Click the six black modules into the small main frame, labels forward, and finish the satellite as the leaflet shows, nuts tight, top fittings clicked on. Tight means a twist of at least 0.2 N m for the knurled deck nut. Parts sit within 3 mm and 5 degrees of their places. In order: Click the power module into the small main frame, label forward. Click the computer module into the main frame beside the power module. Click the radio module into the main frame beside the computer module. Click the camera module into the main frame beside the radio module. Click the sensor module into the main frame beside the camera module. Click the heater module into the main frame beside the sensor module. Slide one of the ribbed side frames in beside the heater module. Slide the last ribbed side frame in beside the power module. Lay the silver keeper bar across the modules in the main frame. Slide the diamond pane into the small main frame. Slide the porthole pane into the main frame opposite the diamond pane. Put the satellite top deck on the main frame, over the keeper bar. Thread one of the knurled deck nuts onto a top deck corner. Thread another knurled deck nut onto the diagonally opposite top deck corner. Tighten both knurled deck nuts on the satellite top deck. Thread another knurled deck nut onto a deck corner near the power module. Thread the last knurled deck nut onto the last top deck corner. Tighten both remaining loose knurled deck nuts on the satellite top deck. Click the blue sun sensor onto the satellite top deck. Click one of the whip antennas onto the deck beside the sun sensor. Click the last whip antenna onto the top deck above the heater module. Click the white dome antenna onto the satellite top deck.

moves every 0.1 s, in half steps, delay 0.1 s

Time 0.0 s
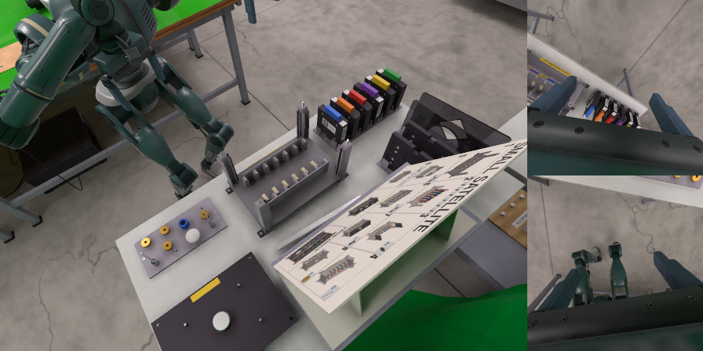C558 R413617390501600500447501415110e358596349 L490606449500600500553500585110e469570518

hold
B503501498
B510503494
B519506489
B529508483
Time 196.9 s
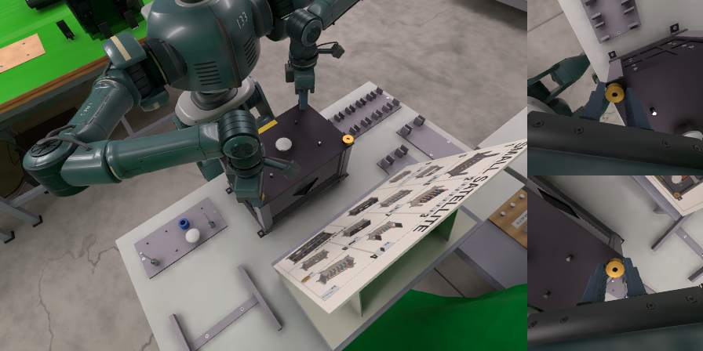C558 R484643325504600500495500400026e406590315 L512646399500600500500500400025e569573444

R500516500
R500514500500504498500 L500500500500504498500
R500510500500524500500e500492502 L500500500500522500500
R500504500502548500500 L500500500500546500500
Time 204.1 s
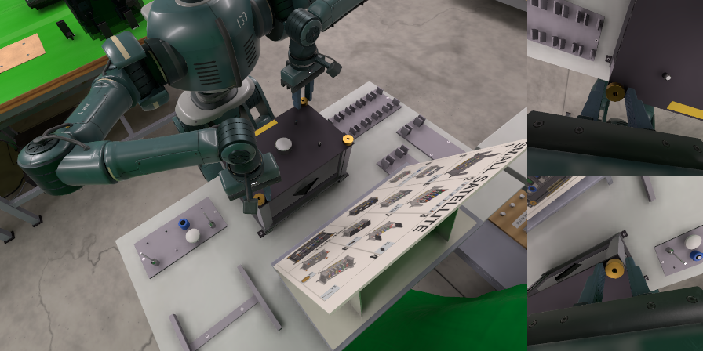C558 R484645324505600500414505448032e406589316 L512646399500600500439500421032e571576444

R500500502498452500500 L500500500500406500500
L500498500500426500500
L500500500500452500500
R500500500500500500500
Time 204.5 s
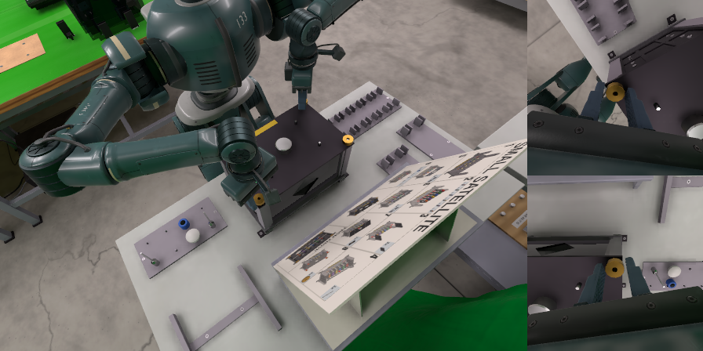C558 R484645325505600500433504426032e406589316 L512646399500600500497500400032e569573444

hold
L500500500500500500500
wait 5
L500502500
hold
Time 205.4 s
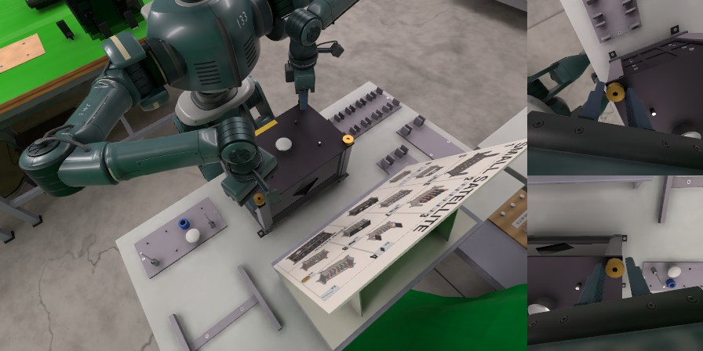C558 R483645325505600500433504426032e405589316 L512646399500600500502500400032e569573444

hold
hold
R500500500500500500468 L500500500500500500468
hold
hold
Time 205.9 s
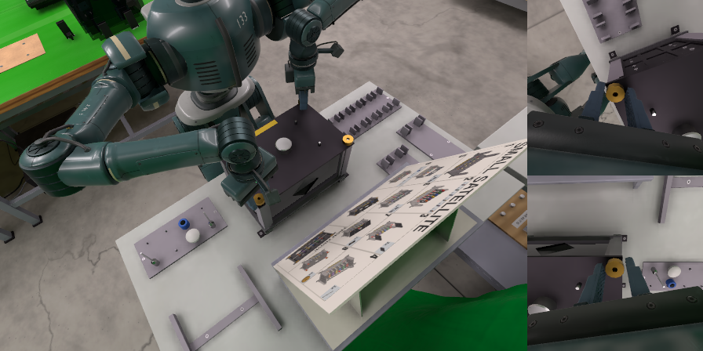C558 R483645325505600500433504426027e405589316 L512646399500600500502500400026e569573444

hold
hold
hold
L500500500500512500500
L500500500500532500500
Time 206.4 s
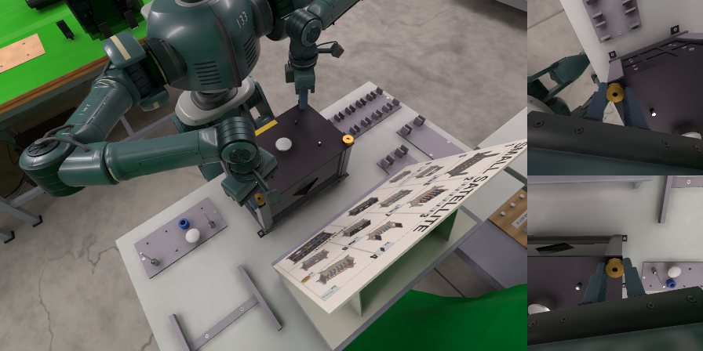C558 R484645325505600500433504426025e405589316 L512646399500600500499500400024e569573444

R500500498500512500500 L500500500500560500500
R500500498500532500500 L500500500500586500500e502512496
R500500498502560500500 L500500500500600500500
R500500500504586500500e500490502 L500500500500606500500
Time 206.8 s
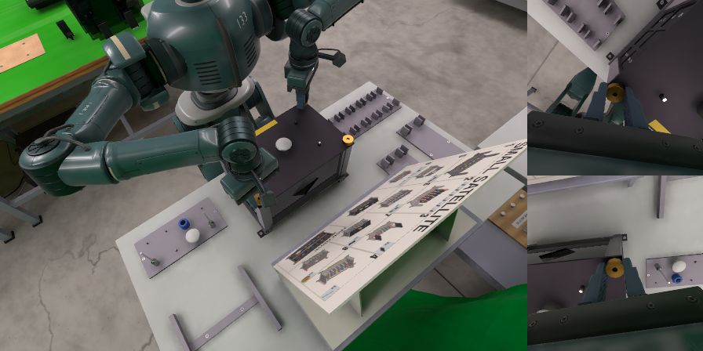C558 R484645325505600500418504443025e406589316 L512646399500600500445500416024e571576443

R500500500504604498500 L500500500500608500500
R500500498504608498500 L500498500500606500500
R500500498506610498500e498488504 L500498500500608500500e504516498
R500500498506610498500 L500498500500608500500
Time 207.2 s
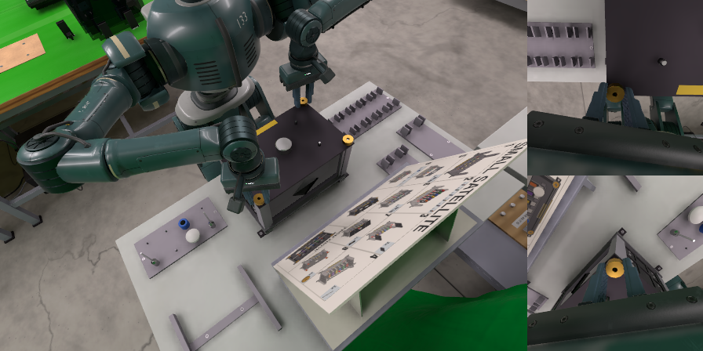C558 R484645325504600500401504517025e406587316 L512646398500600500402500480024e572580442

R500500498504610498500 L500498500500608500500
R500500498504608498500 L500498500500606500500e504514496
R500500498504608498500 L500498500500606500500
R500500498504610498500e498484504 L500498500500608500500
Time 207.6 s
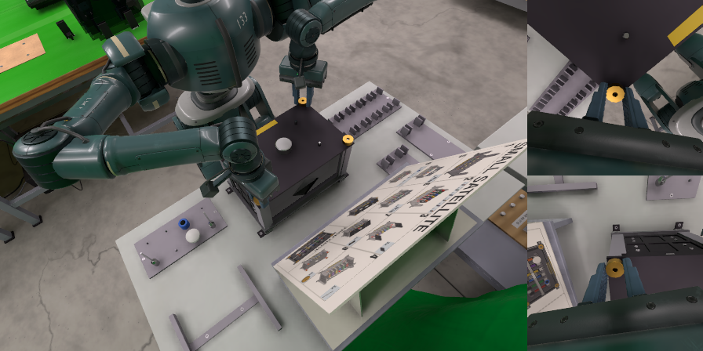C558 R484645325505600500443503582025e406585317 L512646398500600500416500555024e573584442

R500500500504610498500 L500498500500608500500
R500500500504608498500 L500498500500608500500e502512498
R500500500506608498500e500484506 L500498500500608500500
R500500500506608498500 L500498500500606500500
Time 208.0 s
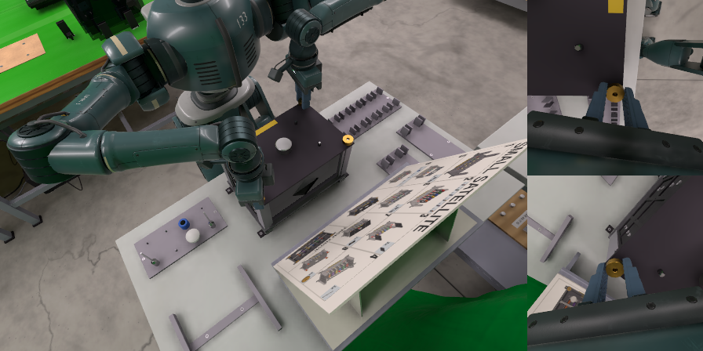C558 R484646325505600499509500600025e406582318 L512646398500600500471500596024e574586441

R500500500506608500500 L500498500500606500500
R500498500506608500500 L500498500500608500500
R500498500506610498500e500482506 L500498500500608500500e502510498
R500498500506610498500 L500498500500608500500
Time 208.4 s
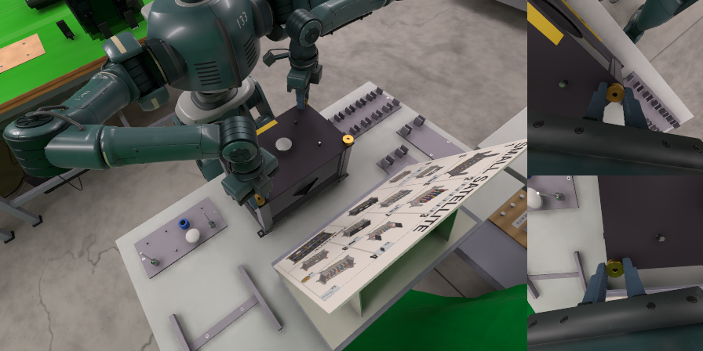C558 R484646324504600499583497555025e407578319 L512646398500600500555500583024e575591440

R500498500506608498500 L500498500502608500500
R500498500506608496500 L500498500502606500500e500514494
R500498500504608496500e499480510 L500498500500606500500
R500498500504608498500 L500498500500608500500
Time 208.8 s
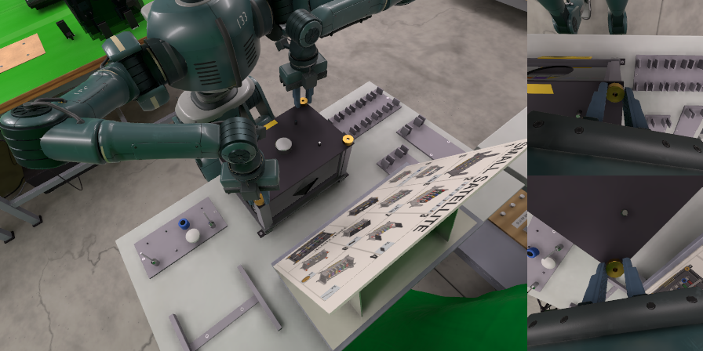C558 R484646324505600500598495479025e407574321 L512646398500600500598500520024e575594440

R500498500506608498500 L500498500500608500500e500510496
R500498500506610498500 L500498500500608500500
R500498500504596498500 L500498500500594500500
R500498500504574500500 L500498500500574500500
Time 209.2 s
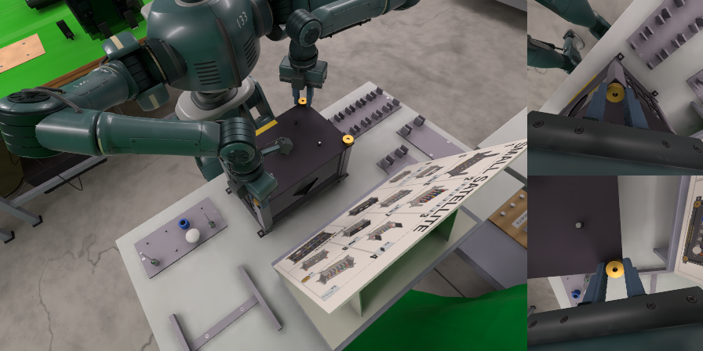C558 R483646325505600500562497422025e408571322 L512646398500600500589500454024e575596439

R500498500502548500500 L500498500500548500500
R500498500502522500500 L500498500500522500500
hold
hold
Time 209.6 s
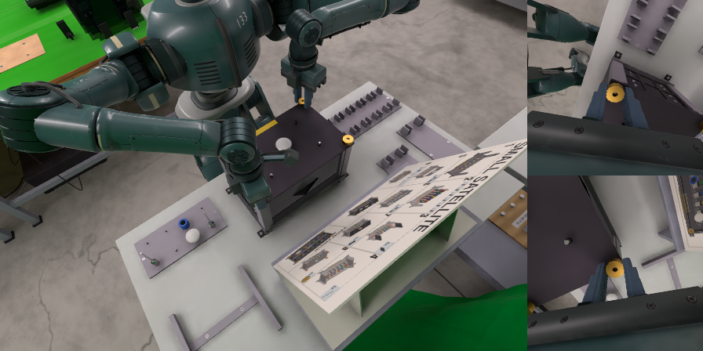C558 R483646325505600500537498407025e408570323 L512646398500600500572500430024e575598439

hold
hold
R500496500 L500496500
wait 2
R500496500500500500515 L500496500500500500515
R500496500500500500508 L500496500500500500508
hold
R500502500500500500500
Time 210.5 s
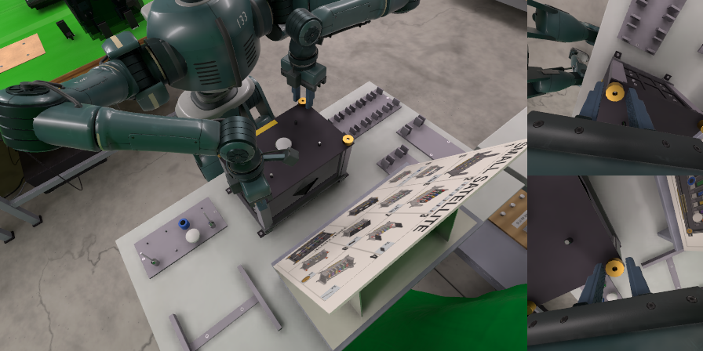C558 R484645324505600500537498407033e408569323 L512646398500600500571500430032e575598439

R500502500500488500500 L500500500500488500500e500494502
R500500502498468500500e498502500 L500500502500466500500
R500500500498440500500 L500500502500440500500
R500500500496414500500 L500500500500414500500
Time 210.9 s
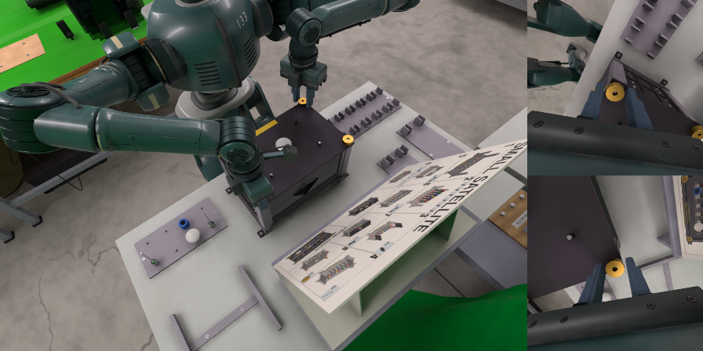C558 R484645325505600500558497418033e408570323 L512646399500600500586500449032e575596439

R498502500496400500500 L500500500500400500500e500486504
R498500500494394500500 L500500500500394500500
R500500500494392502500 L500500500500392500500e500480506
R500500500494392502500 L500500500500392500500
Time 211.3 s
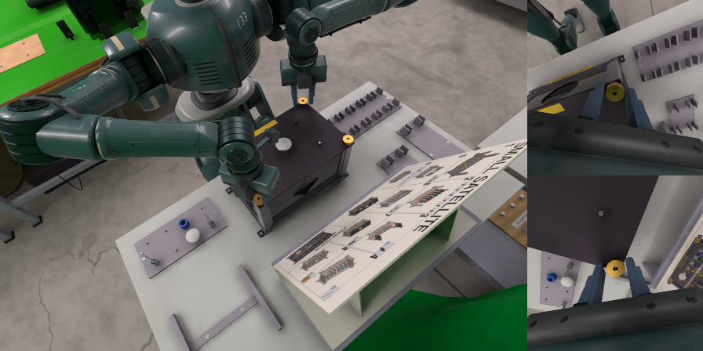C558 R483645324505600500598495481033e406575320 L512646399500600500598500522032e575593440

R500500500496394502500e498512494 L500500500500394500500
R500500500496394500500 L498500500500394500500
R500500500496394500500 L500500500500394500500
R500502500496394500500 L500500500500394500500e498482506
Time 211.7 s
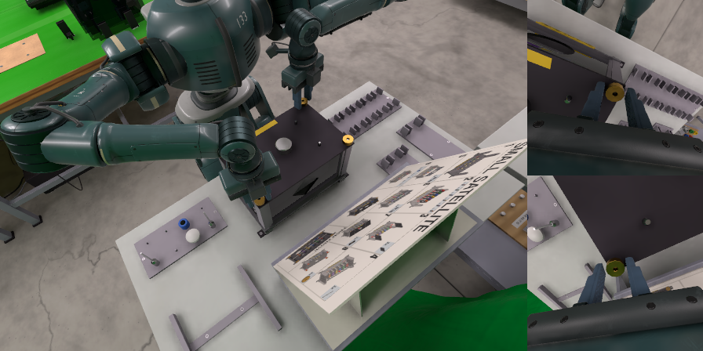C558 R483645325505600500583496555033e406578319 L512646399500600500554499584032e574590440

R500500500494392500500 L500500500500392500500
R500500500494392500500e500508498 L500498500500392500500
R500500500496394502500 L500498500500392500500
R500500500496394502500 L500500500498394500500
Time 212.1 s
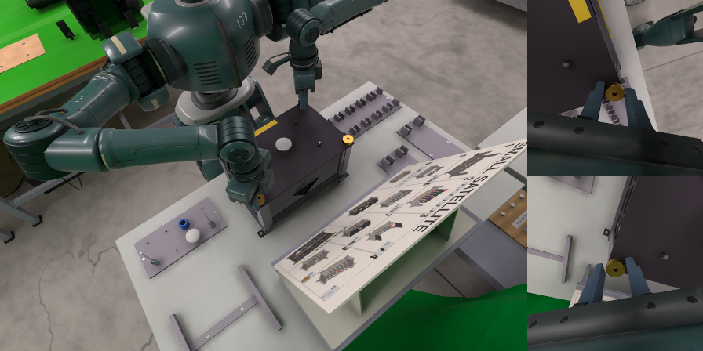C558 R483645324505600500529499596033e406581318 L512646399500600501487499599032e574588441

R500500500496394500500 L500500500498394500500e496482506
R500500500496392500500 L500500500500394500500
R500500500496392500500 L500500500500392500500
R500502500494394500500e500508498 L500500500500392500500e494482504
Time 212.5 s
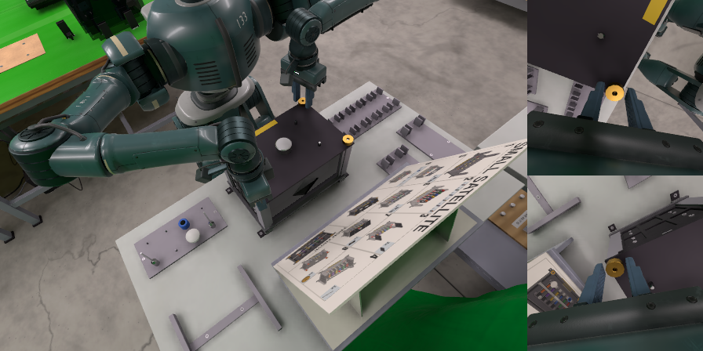C558 R483645325505600500444503583033e405585317 L512646399500600500415500553032e573584442

R500500500494394500500 L500500500500394500500
R500498502496394502500 L500500500500394500500
R500500500496394502500 L500500500500394500500e494480504
R500502500496392500500 L500500500500394500500
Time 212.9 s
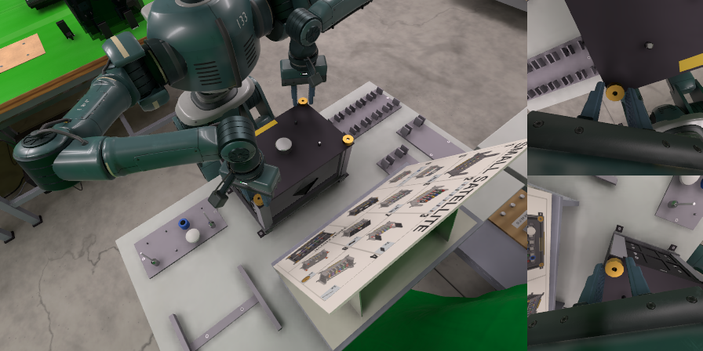C558 R484645325505600500402505520033e406587316 L512646399500600500402500478032e572580443

R500500500496392500500 L500500500500392500500
R500500500496394502500e500506498 L500500500500392500500
R502500500494394500500 L500500500500392500500
R500500500494394500500 L500500500500394500500e490474505
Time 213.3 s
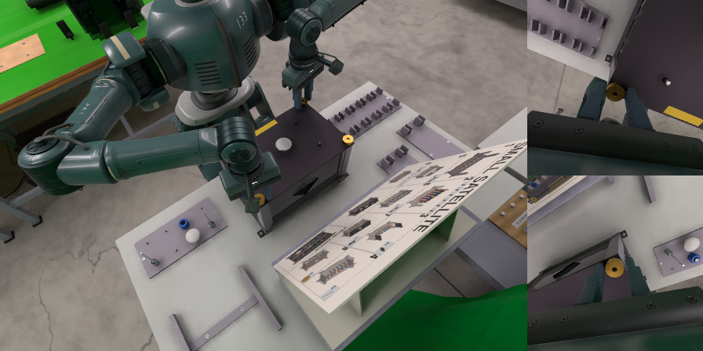C558 R484645325505600500417504445033e405589316 L512646398500600500447500415032e571576444

R498500500496404502500 L500500500502406500500
R500500500498426502500 L500498500500426500500
R502500500498452500500 L500500500500452500500
L500500500
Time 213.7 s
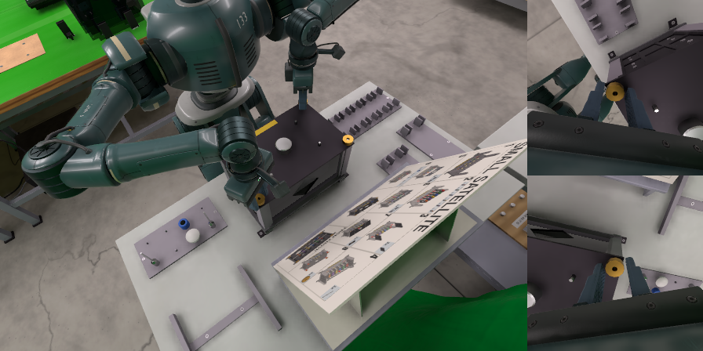C558 R484645325505600500459502409033e406591315 L512646399500600500499500400032e569573444

R500500500500496500500 L500500500500496500500
hold
R500500500500500500500 L500500500
hold
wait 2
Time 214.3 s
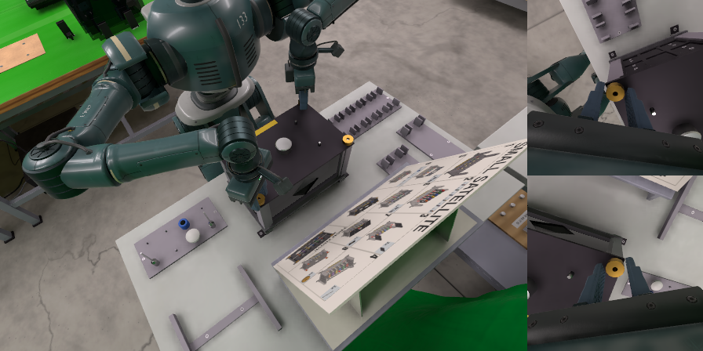C558 R484645325505600500461502408033e406591315 L512646399500600500501500400032e569572444

R500502500 L500502500
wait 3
R500500500500500500468 L500500500500500500468
hold
hold
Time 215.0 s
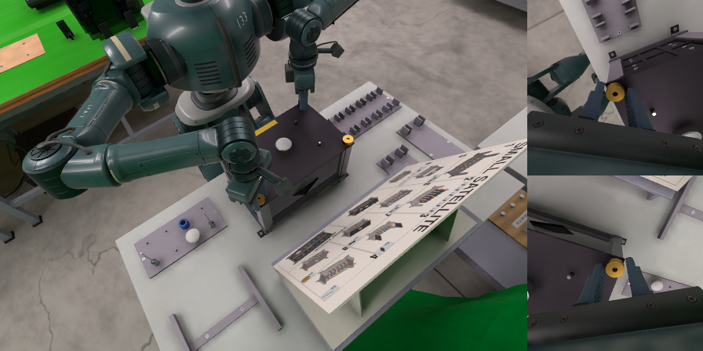C558 R484645325505600500460502408033e405591315 L512646399500600500501500400026e569573444

hold
hold
hold
hold
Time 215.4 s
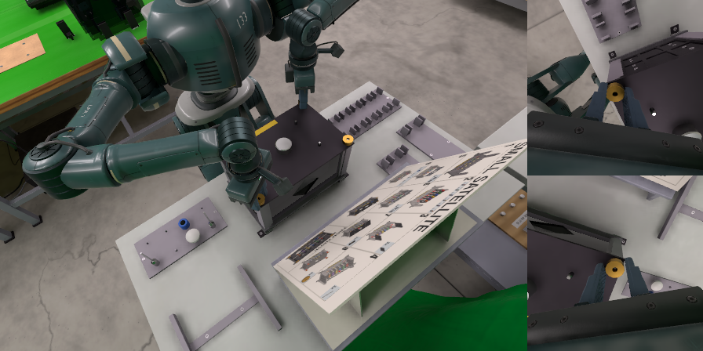C558 R484645324505600500460502408026e405591315 L512646399500600500501500400024e569573444

hold
R500500500500512500500 L500500500500512500500
R500500500502532500500e500490502 L500500500500532500500
R500500500504558500500 L500500500500558500500
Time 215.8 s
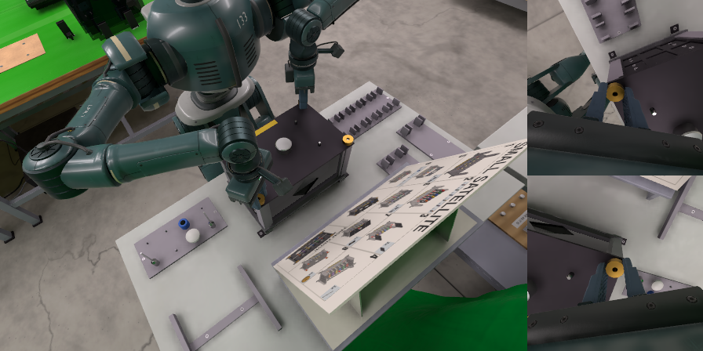C558 R484645325505600500455502411025e406590315 L512646399500600500495500400024e569573444

R500500500504586500500 L500500500500586500500
R500500500506602498500 L500500500500602500500e506516496
R500500500506606498500 L500500500500606500500
R500500500506606498500e498486504 L500500500500606500500
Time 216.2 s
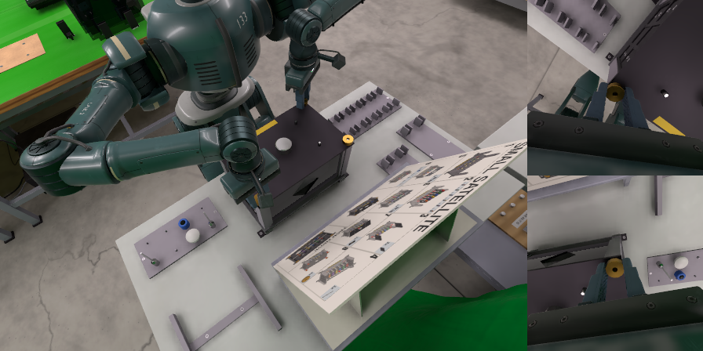C558 R484646325505600499411504455025e406589316 L512646399500600500437500423024e571577443

R500500500504608498500 L500500500500606500500
R500500500504608498500 L500500500500608500500e504516496
R500500500504606498500 L500500500500606500500
R500498500506606496500 L500500500500606500500
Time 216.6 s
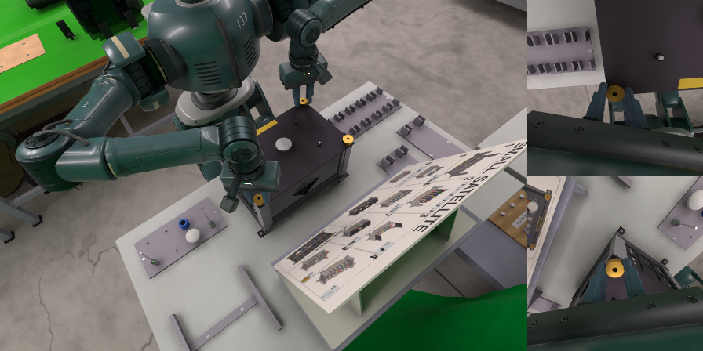C558 R484646325504600499405504531025e406586317 L512646398500600500400500490024e572581442

R500498500506606496500 L500500500500606500500
R498498500504606498500e498484504 L500500500500608500500e504512496
R498498500504608500500 L500500500500608500500
R498498500504608500500 L500500500500606500500
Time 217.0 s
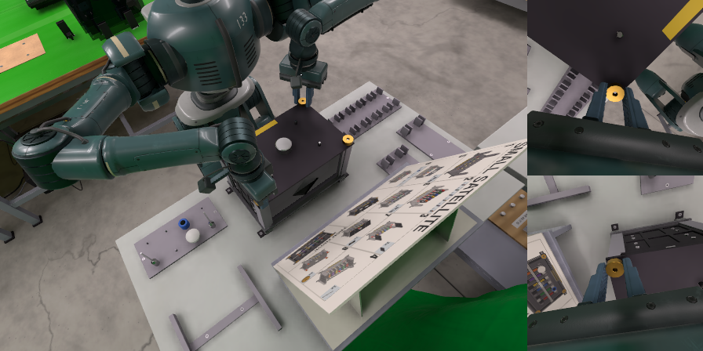C558 R484646325505600500455503589025e406584317 L512646398500600500422500563024e573584442

R498498500506608500500 L500500500500606500500
R498498500506606500500e502484506 L500498500500606500500e502512498
R498498500506606500500 L500498500500608500500
R498498500506608500500 L500498500500608500500
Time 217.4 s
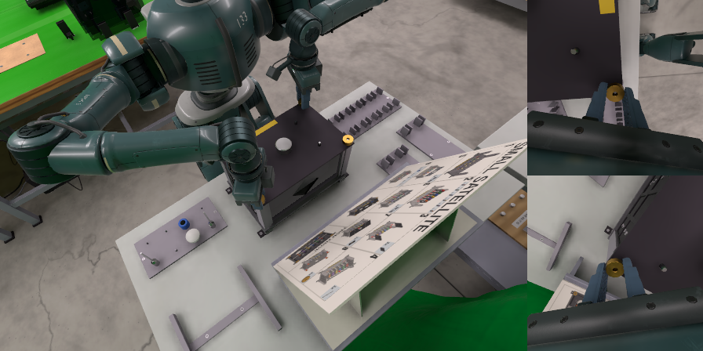C558 R484646325505600499531499595025e406581318 L512646398500600500489500599024e574588441

R498498500506608498500 L500498500500608500500e500512496
R500498500506606498500 L500498500500606500500
R500498500506606498500e503480508 L500498500500608500500
R500498500506608498500 L500498500500608500500
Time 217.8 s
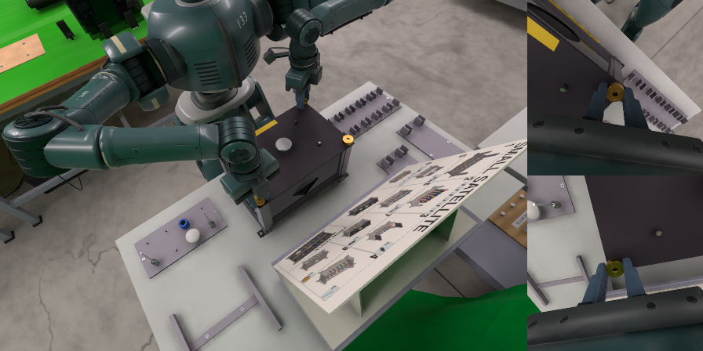C558 R484646324505600499584496554025e406579319 L512646398500600500555500584024e574590440

R500498500506608498500 L500498500500606500500e500510496
R500498500506606498500 L500498500500606500500
R500498500504606498500 L500498500500606500500
R500498500504608498500 L500498500500608500500e498510496
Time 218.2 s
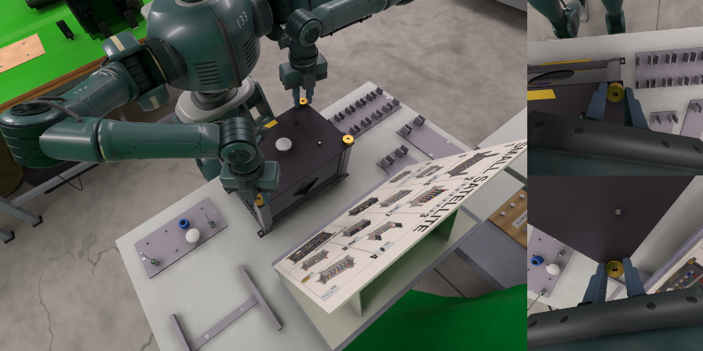C558 R484646325505600500595495469025e407574321 L512646398500600500599500511024e575595440

R500498500506606498500e503478512 L500498500500608500500
R500498500506594498500 L500498500500594500500
R500498500504574500500 L500498500500574500500
R500498500502548500500 L500498500500548500500
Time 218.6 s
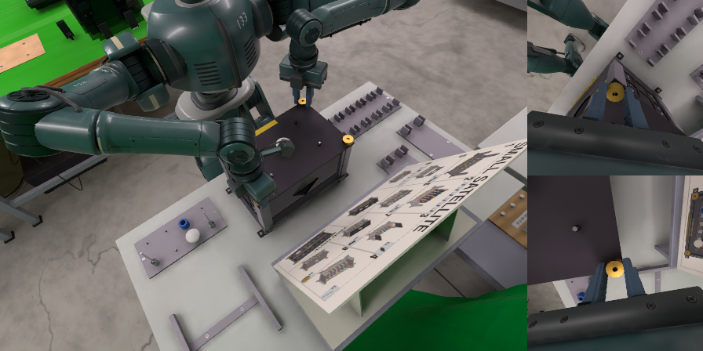C558 R483646325505600500557497418025e408571322 L512646398500600500585500448024e575596439

R500498500500522500500 L500498500500522500500
hold
hold
hold
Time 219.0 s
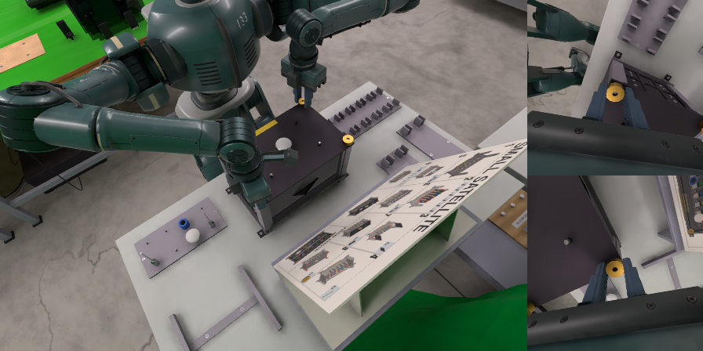C558 R483646325505600500537498407025e408569323 L512646398500600500572500431024e575597439

hold
R500496500
L500496500
hold
hold
R500496500500500500514 L500496500500500500515
R500496500500500500508 L500496500500500500508
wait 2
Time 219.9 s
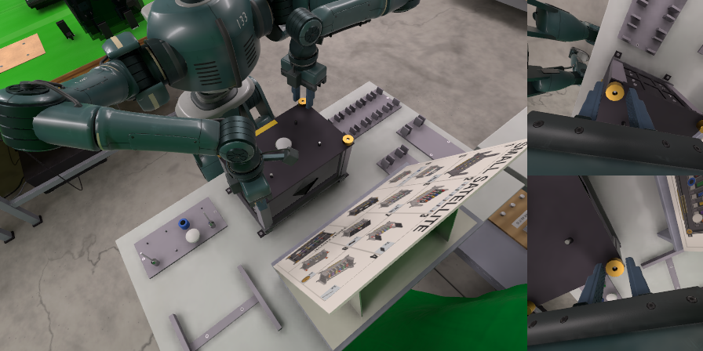C558 R484645325505600500537498407033e408569323 L512646398500600500572500431032e575597439

R500502500500488500500 L500500500502488500500
R500500500500468500500 L500500502502468500500
R500500500498440500500 L500500500500440500500e498488502
R500500500496414502500 L500500500500414500500
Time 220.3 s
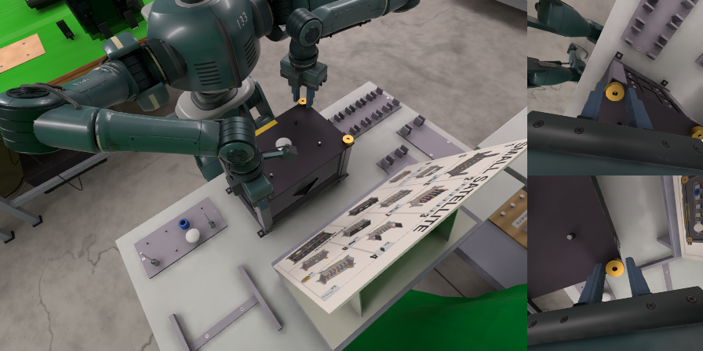C558 R484645324505600500552497414033e408570323 L512646399500600500582500443032e575597439

R500502502494400502500 L500500500500400500500
R500500500494394500500 L500500500500394500500e498484504
R500500500496392500500 L500500500500392500500
R498500500496392502500e496514494 L500500500500392500500
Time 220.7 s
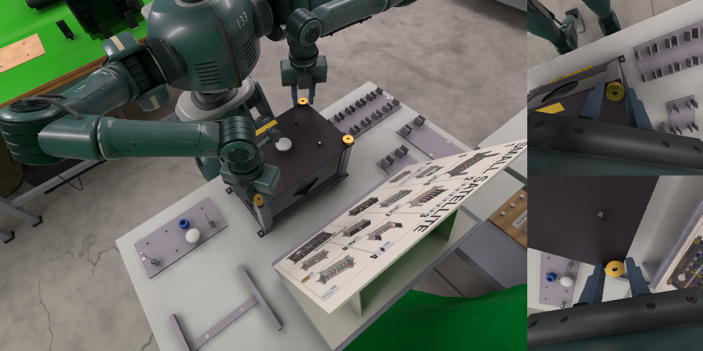C558 R484645325505600500596495471033e407574321 L512646398500600500599500513032e575594440

R500500500496394502500 L500500500500392500500
R500500500494394500500 L500500500500394500500
R500502500496394500500 L500500500500394500500e498480506
R500500500496392500500 L500500500500392500500
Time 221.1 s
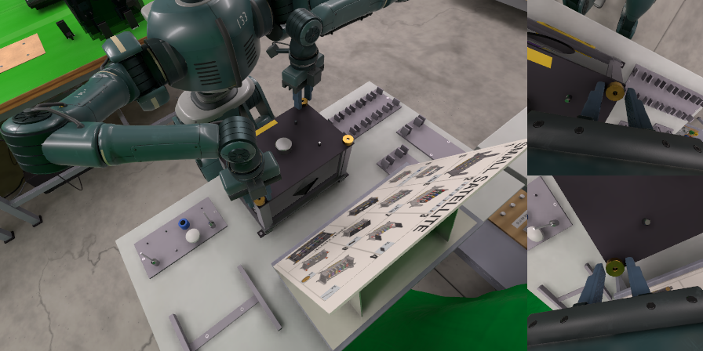C558 R483645325505600500583496556033e406579319 L512646398500600500553500585032e574590441

R500500500496392500500 L500500500500392500500
R500500500494394500500e498512496 L500500502500394500500
R500500500494394500500 L500500500500394500500
R500498500496392500500 L500500500500392500500e496482504
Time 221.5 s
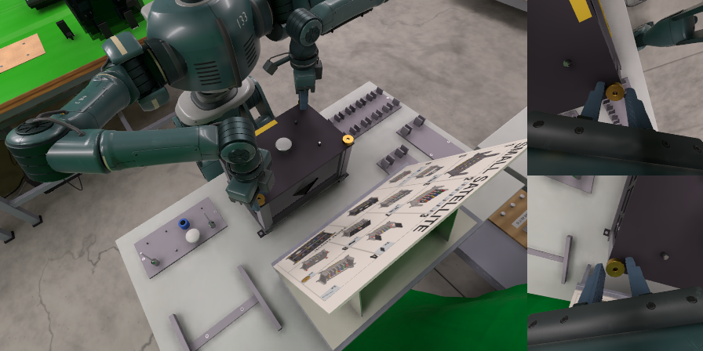C558 R484645324506600500520499598033e406582318 L512646399500600500478500597032e574587441

R500500500496392502500 L500500500500392500500
R500500500494394502500e500508498 L500498500500394500500
R500502500494394500500 L500500500500394500500
R500500500496394500500 L500500500500394500500e492480501
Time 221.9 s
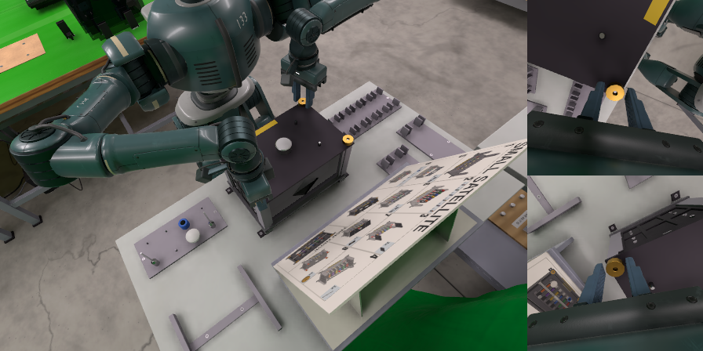C558 R484645325505600499453503588033e406584317 L512646399500600500421500561032e573584442

R500500500496392502500 L498500500500404500500
R500500500496392502500 L500500500500424500500
R500502500496394500500e500508498 L500500500500452500500
R500500500496394500500
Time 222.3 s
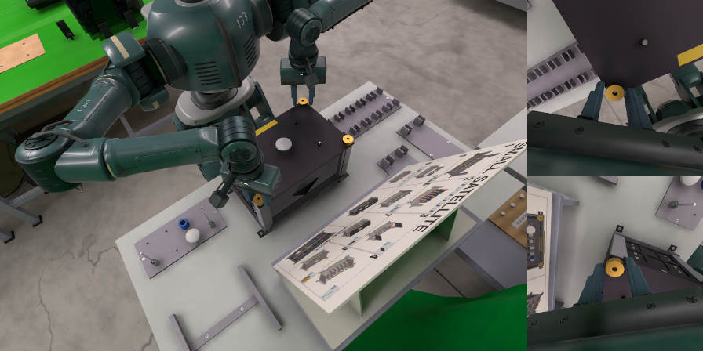C558 R484645325505600500404505529033e406587316 L512646399500600500400500503032e572581443

R500500500496394500500 L500500500500496500500
R500500500496392502500
R500500500494392502500e500508498
R500500500494394500500
